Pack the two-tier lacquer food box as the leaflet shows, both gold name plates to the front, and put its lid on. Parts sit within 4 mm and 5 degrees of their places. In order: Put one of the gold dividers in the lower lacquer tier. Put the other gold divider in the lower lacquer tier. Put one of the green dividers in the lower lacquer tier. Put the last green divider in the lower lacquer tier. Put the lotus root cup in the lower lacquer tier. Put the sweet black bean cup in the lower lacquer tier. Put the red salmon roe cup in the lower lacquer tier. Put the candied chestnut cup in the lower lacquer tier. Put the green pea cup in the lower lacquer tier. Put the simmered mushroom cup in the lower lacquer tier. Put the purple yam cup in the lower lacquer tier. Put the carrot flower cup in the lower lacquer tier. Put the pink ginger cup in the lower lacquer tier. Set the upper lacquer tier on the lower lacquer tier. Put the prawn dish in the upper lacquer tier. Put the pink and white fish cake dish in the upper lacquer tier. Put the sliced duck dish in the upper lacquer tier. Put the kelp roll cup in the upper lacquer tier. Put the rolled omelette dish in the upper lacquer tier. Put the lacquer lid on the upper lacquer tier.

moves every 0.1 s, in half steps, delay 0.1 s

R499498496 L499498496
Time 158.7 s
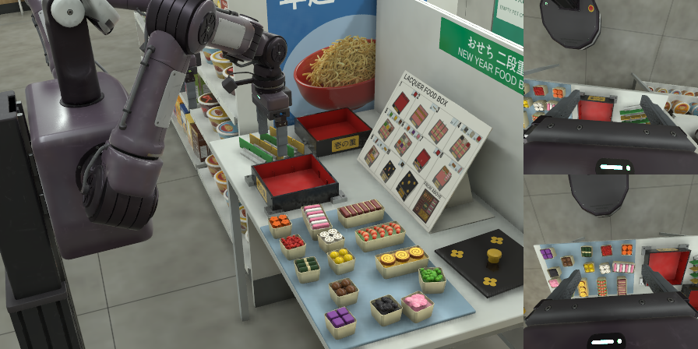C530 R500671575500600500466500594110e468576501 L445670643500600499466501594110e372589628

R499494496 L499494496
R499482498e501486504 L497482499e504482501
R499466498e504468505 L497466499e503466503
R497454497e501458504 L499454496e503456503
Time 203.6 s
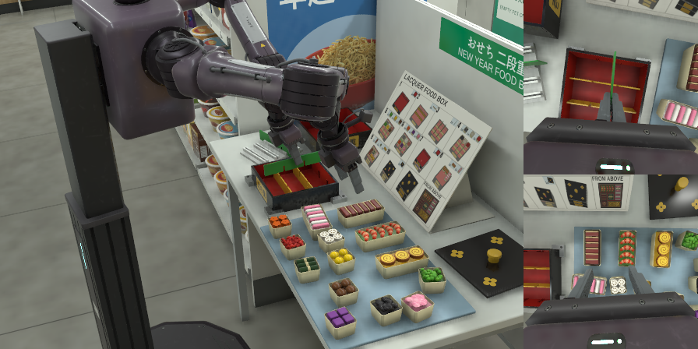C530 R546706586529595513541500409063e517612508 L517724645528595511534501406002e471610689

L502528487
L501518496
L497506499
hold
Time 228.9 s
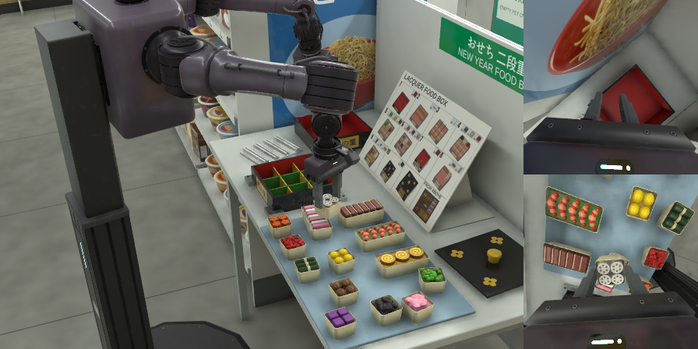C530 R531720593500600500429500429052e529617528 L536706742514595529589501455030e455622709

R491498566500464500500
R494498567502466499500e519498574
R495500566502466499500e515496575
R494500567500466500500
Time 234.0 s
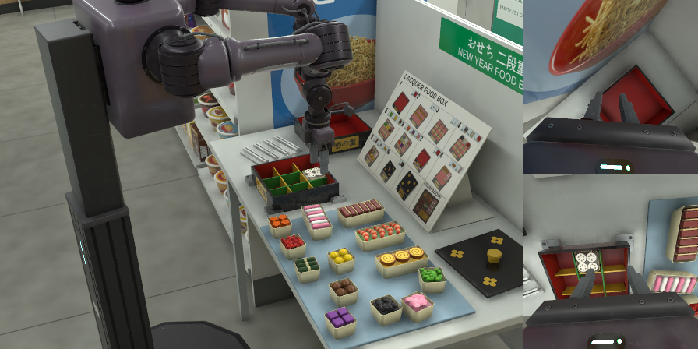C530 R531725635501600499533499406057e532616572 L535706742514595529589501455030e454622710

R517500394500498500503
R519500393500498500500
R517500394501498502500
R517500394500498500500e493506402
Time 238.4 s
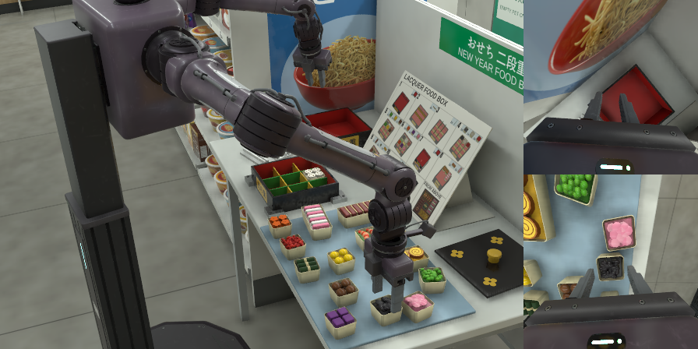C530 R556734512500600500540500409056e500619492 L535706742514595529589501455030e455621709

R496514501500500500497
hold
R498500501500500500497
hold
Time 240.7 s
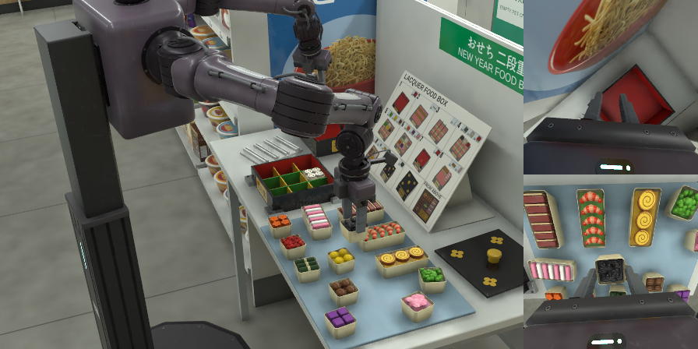C530 R543720569500600500537500407052e519618510 L536706742514595529589501455030e455621709

R476498604500502500500
R475498602
R476498604e544502593
R477498601500502500500
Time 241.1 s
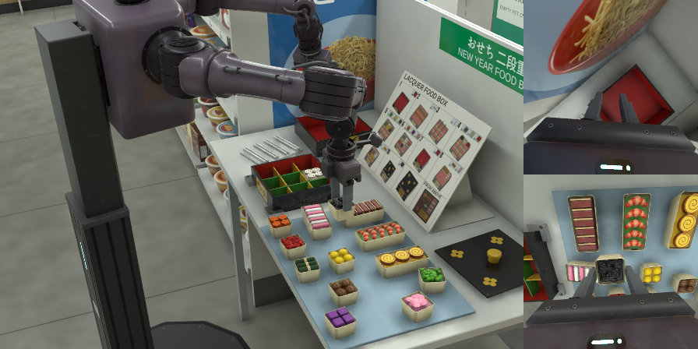C530 R538720592500600499536499407052e529619529 L536706742514595529589501455030e455621710

R477496601
R477498601502502499500
R477500601
R477498601
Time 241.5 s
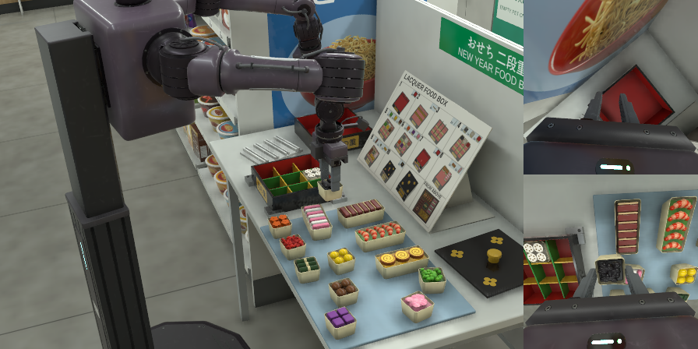C530 R533720615500600499535500406052e534622550 L535706742514595529589501455030e454622710

R477498601500502500500
R476498599
R477498601502502499500
R477498601
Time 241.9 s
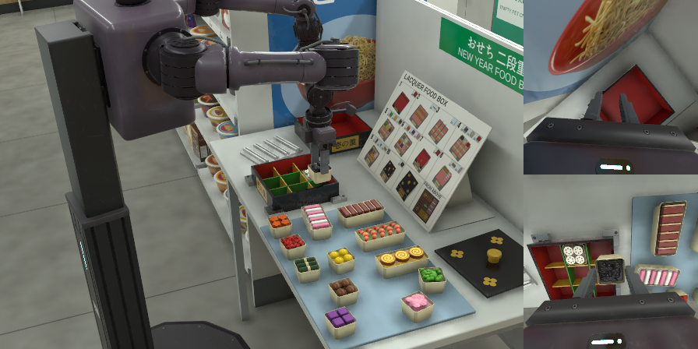C530 R528720638500600499534499406052e532624573 L535706742514595529589501455030e454622710

R476498599500502500500e464500606
R478500597e454486608
R480502590e449490598
R483508568
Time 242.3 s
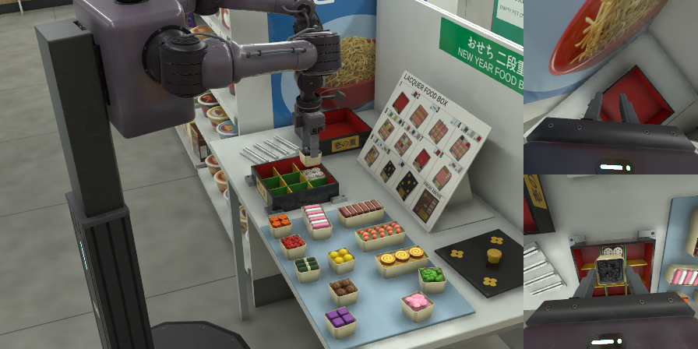C530 R523720661499600499532499405052e522623595 L535706743514595529589500455030e454621710

R490514541502502499500
R497512516
R498504501502500499500
R499498496
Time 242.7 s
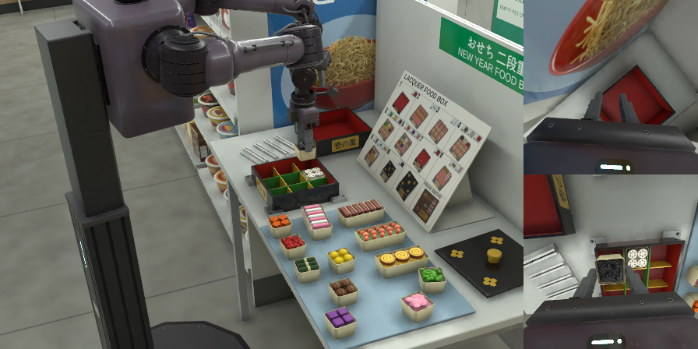C530 R522723669499600499532500405052e518625601 L535706743514595529589500455030e455621710

hold
hold
hold
R498498494
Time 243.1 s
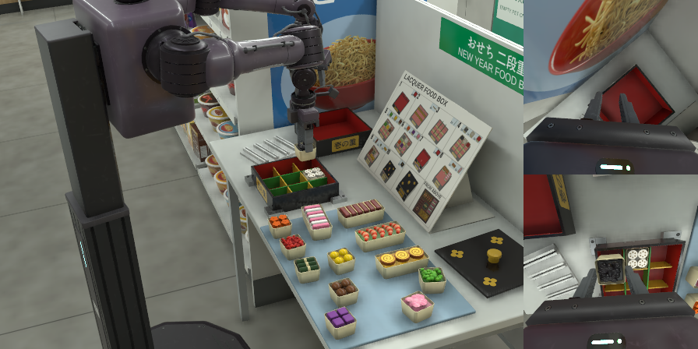C530 R522723669500600500532500405052e518625601 L535706743514595529589500455030e455621710

R500500492
hold
hold
hold
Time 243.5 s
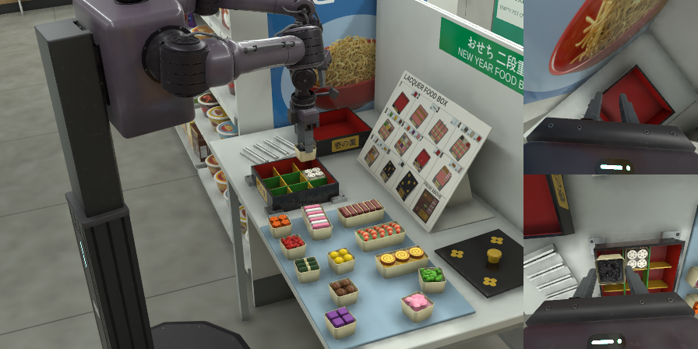C530 R522723669500600500532500405052e518625600 L535706743514595529589500455030e455621710

R499500496
R499506496
R499516496
R499524496
R499530496
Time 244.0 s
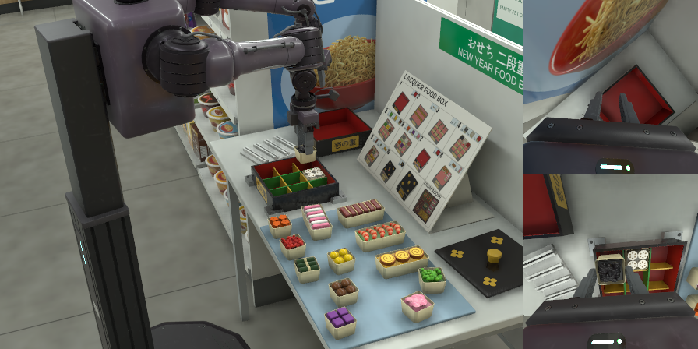C530 R522726669500600500532500405052e518627601 L535706743514595529589500455030e455621710

R497532497
R499524496
R499514496499500498506
R499504498
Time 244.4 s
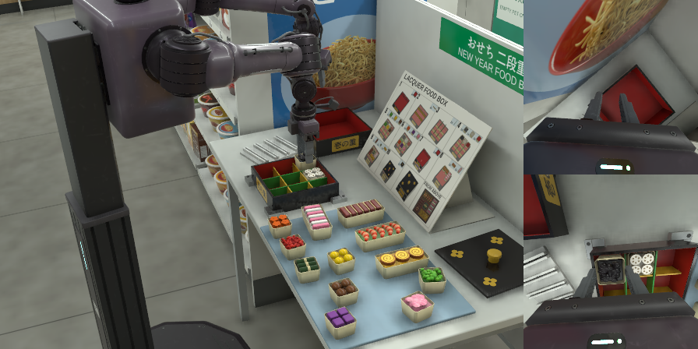C530 R522733668500600499532500405052e516630602 L535706743514595529589500455030e455621710

hold
R499498496
hold
hold
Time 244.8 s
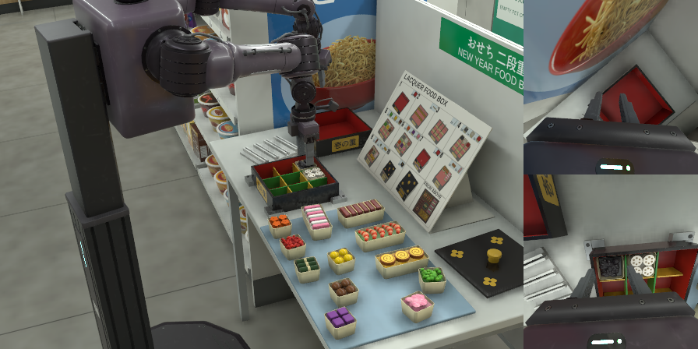C530 R522733669500600499532499405058e516631602 L535706743514595529589500455030e455621710

hold
R497476490
R495456478
R492458448
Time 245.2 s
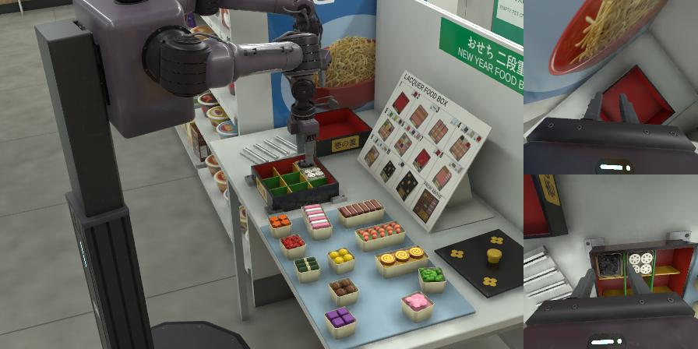C530 R521728667500600499532499405058e519628599 L535706743514595529589500455030e455621710

R488474416
R485486398501498502500
R484494394
R484498394500498500500
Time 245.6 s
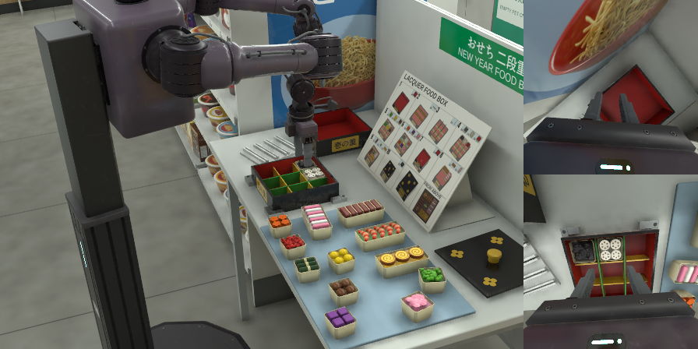C530 R519725646500600500533500405058e529625580 L535706742514595529589501455030e455621710

R483500397500498500503e523492418
R483500397e516490417
R482500395e511492413
R484500394498498501500
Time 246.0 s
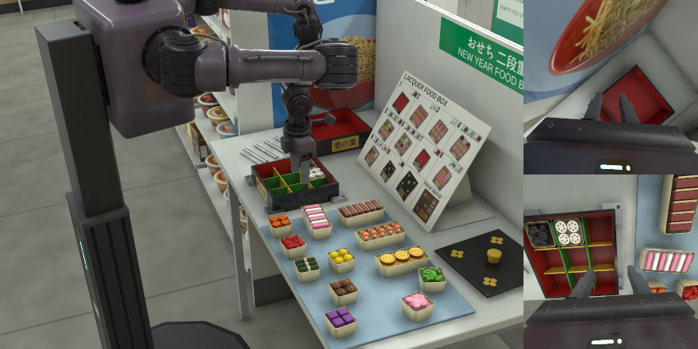C530 R515725623500600500533500406061e534623559 L535706743514595529589500455030e455621710

R484502396
R485502398500498500500
R484502396
R484504396
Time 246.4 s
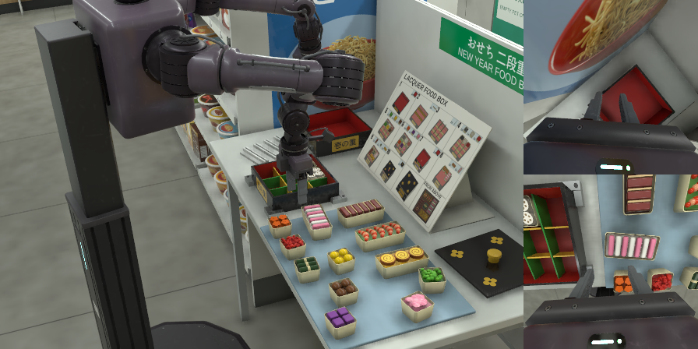C530 R513725600500600500535500406061e532622537 L535706742514595529589501455030e455621709

R483504398498498501503
R484504400
R486502406500498500500
R487502424
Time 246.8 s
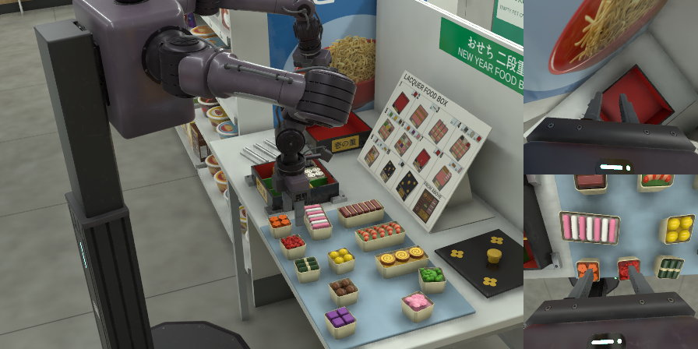C530 R510726578500600500536500407064e522621514 L535706742514595529589501455030e455621709

R490502449
R494500475
hold
hold
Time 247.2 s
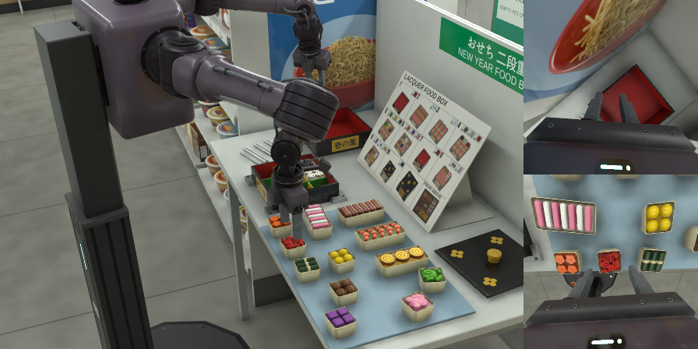C530 R508726571500600500536500407064e516620507 L535706742514595529589501455030e455621709

R498500501
R497500499500500500497
R497506499500500500496
R500512500
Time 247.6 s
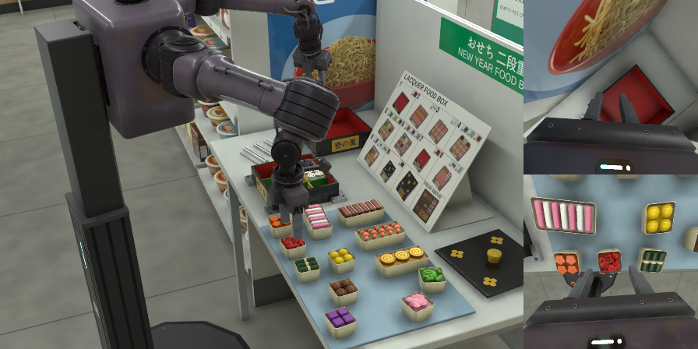C530 R509727571500600500536500407060e516621507 L535706742514595529589501455030e455621709

R501514502
R499514503
R499512503500498500500
R498512501
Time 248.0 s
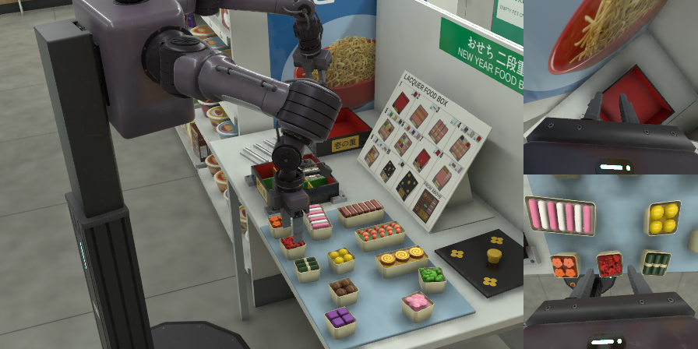C530 R509730572500600500537500407060e517622508 L536706742514595529589501455030e455621709

R498514501
R498514501
R498514501
R500514500
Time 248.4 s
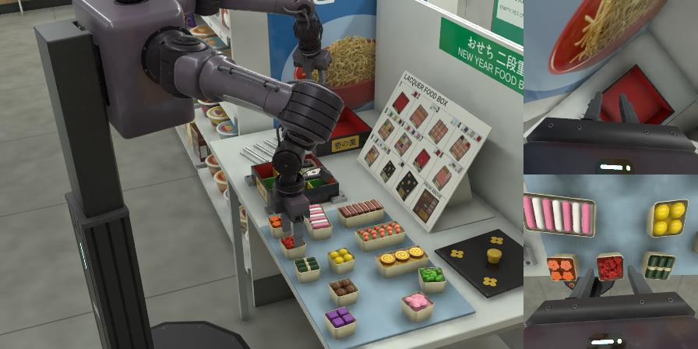C530 R509734572500600500537500407060e518623510 L535706742514595529589501455030e455621709

R497514499
R497512499
R498506501
hold
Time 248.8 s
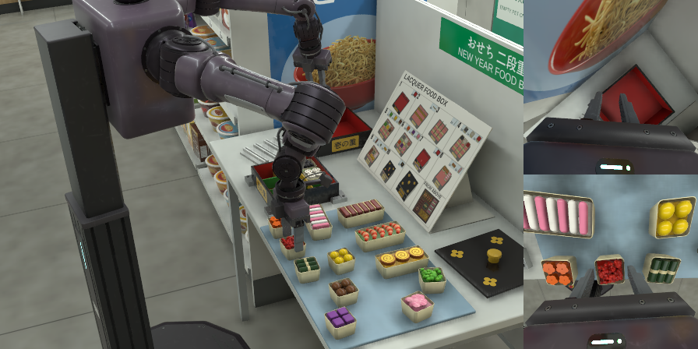C530 R509737572500600500537500407060e519624511 L535706742514595529589501455030e455621709

hold
R498498501500500500497
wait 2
R497500499500500500496
hold
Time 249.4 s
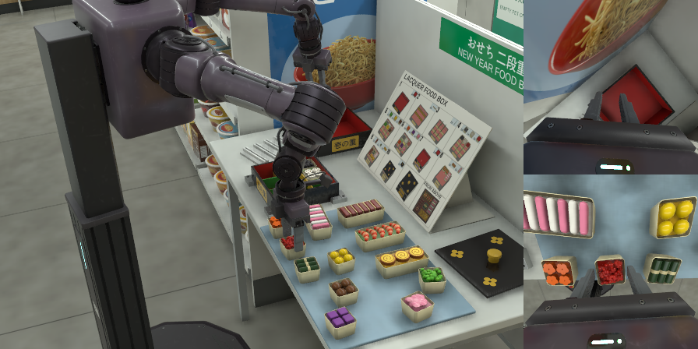C530 R509737572500600500537500407056e519624511 L535706742514595529589501455030e455621709

R497498499500500500497
R498498501
R498498501500500500497
hold
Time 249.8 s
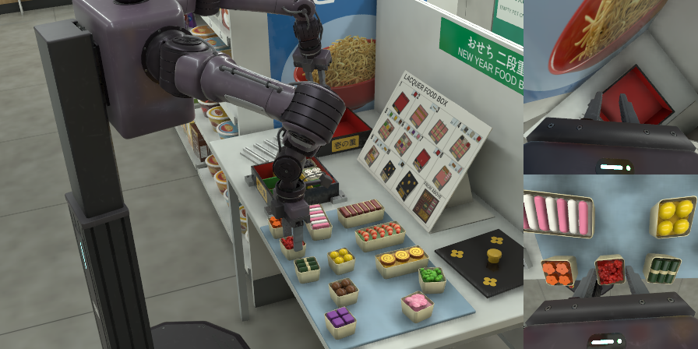C530 R509737572500600500537500407052e519624511 L535706742514595529589501455030e455621709

hold
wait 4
R499500503
hold
hold
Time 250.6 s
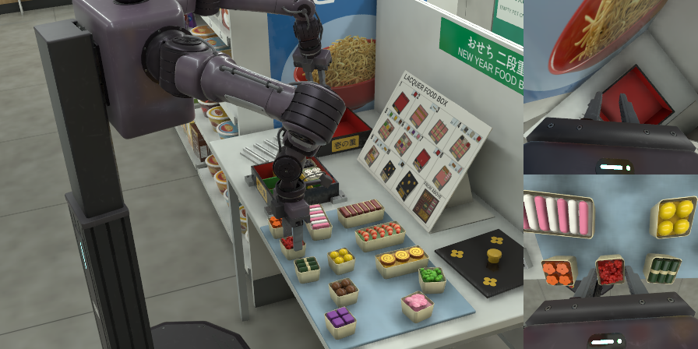C530 R509737572500600500537500407051e519624511 L535706742514595529589501455030e455621709

hold
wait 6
R497476499
R498452501
R501430510
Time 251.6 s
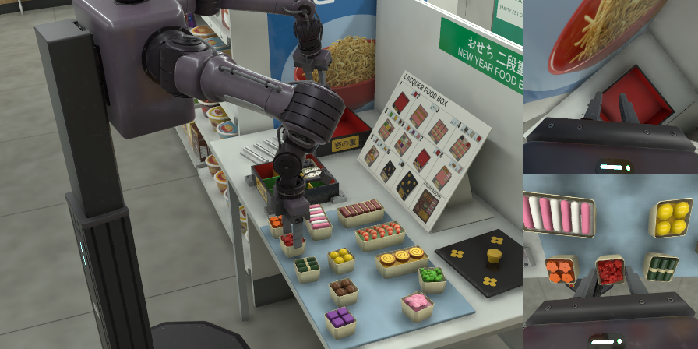C530 R509732572500600500537500407051e518622509 L536706742514595529589501455030e455621709

R505422524
R517444553
R527474580500502500500
R531492593
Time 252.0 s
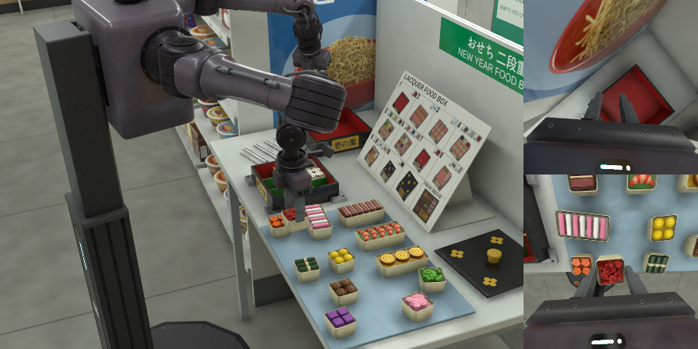C530 R513720583500600500537500407051e523620517 L535706742514595529589501455030e455621709

R530498596498502501500
R527500594499502498500
R527498592501502497500e529500594
R528498592500502500500e522500592
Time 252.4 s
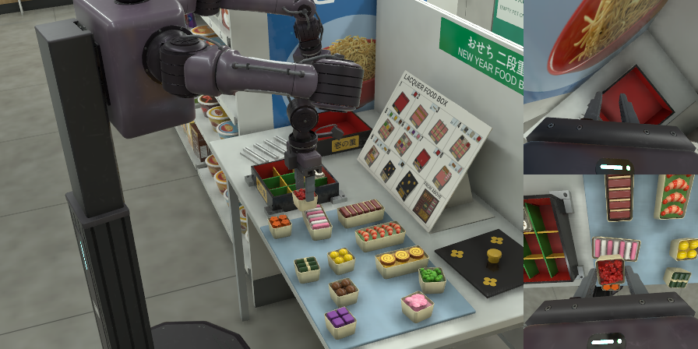C530 R520720604500600500535500406051e532620539 L536706742514595529589501455030e455621710

R530498591500502500500e514504592
R531500593500504500500e508504592
R530500591
R530500589502502499500
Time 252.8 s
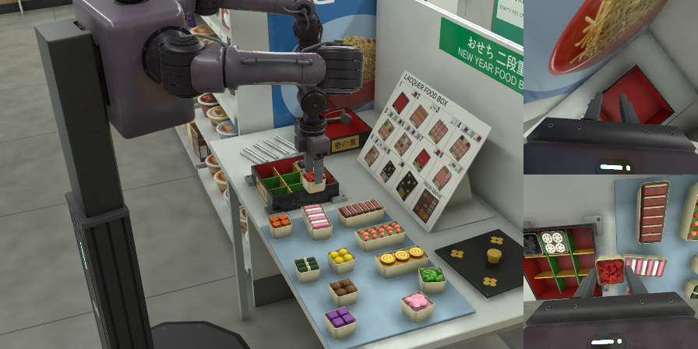C530 R527720625499600499533499406051e534621559 L535706742514595529589501455030e455621710

R525502582
R518510559
R511516534
R504512513
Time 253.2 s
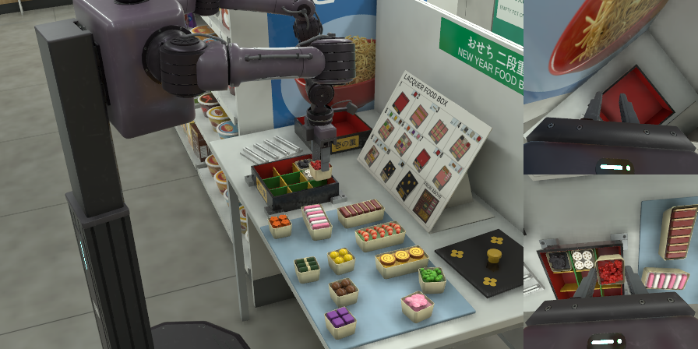C530 R531723640499600499532500405051e532623572 L535706743514595529589500455030e454621710

hold
hold
R499498496499502498500
R499498498
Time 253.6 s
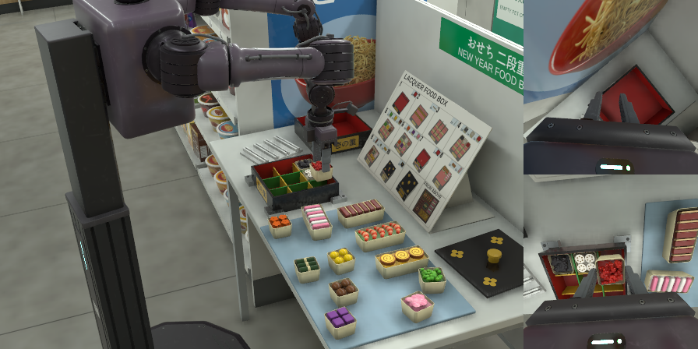C530 R531723640500600500532500405051e532624573 L535706742514595529589500455030e454621710

hold
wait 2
R499498496
R501498496
hold
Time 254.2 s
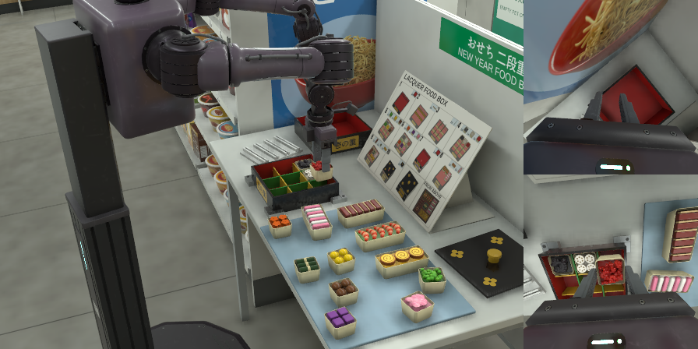C530 R531723640500600499532499405051e532624573 L535706742514595529589500455030e454621710

hold
hold
R497502497
R499506496503500501500
R499516496
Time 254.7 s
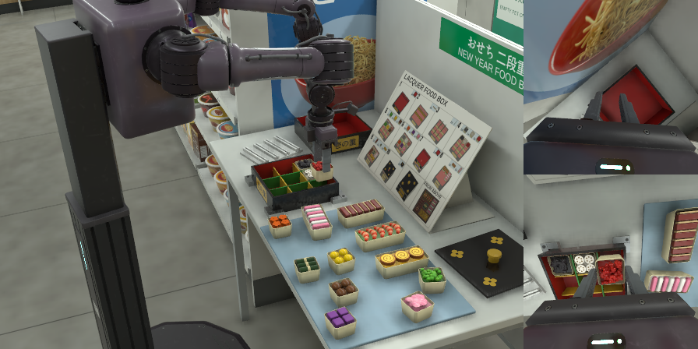C530 R532724640500600500532500405051e532624572 L535706743514595529589500455030e454621710

R499526498
R498532501
R497530499
R497524497
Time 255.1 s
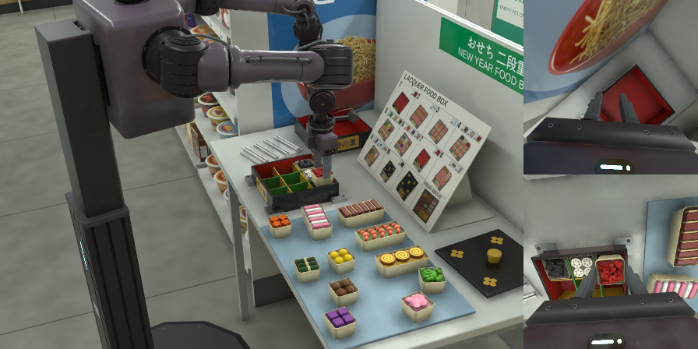C530 R532730640500600500532500405051e531628573 L535706742514595529589500455030e454621710

R499514498500500500507
R499506498
hold
hold
